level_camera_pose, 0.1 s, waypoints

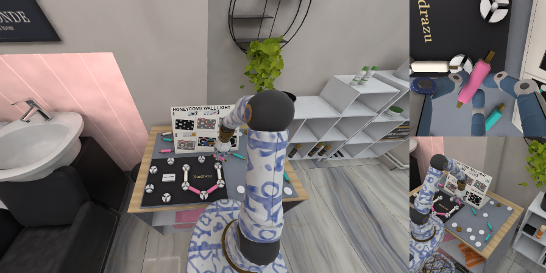R 84 664 459, -9 100 -1, 43 5 90, 19, tips 0 -21 146, 13 9 144, -13 9 144. Base. Head -4 47. Camera 748, 0 73 68, 100 0 0
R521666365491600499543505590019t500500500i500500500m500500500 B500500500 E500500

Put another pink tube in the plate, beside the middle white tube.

R521666365491600499543505590004t500506497i497496498m502496499 B500596499 E499500
